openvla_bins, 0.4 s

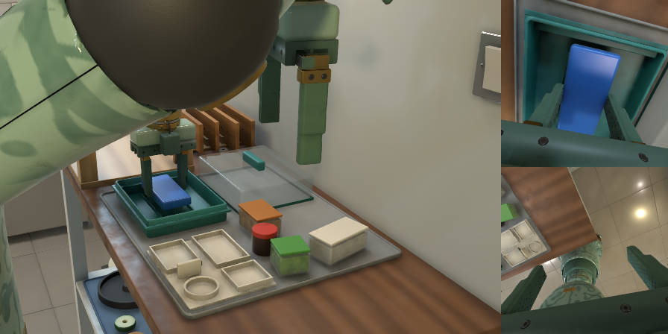R 35 -37 573, -1 93 38, 26 37 -89, 110. L -160 36 1127, -1 93 36, 88 -16 44, 55. Base. Camera 503, 1 -93 -38

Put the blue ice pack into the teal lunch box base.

128 128 128 128 128 128 255 133 132 119 128 128 128 105 128 128 128
